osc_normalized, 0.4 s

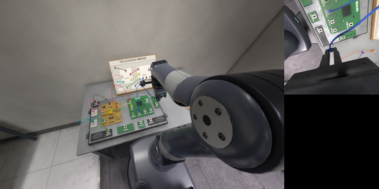R 332 -55 247, 0 -11 -99, 100 -3 0, 15. Base. Head -15 51. Camera 14 134 722, 61 -16 -78, -26 -97 0

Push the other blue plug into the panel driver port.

[-0.140, 0.686, -0.006, 0.474, -0.009, 0.019, 1.00, 0.000, 0.000, 0.000, 0.000, 0.000]
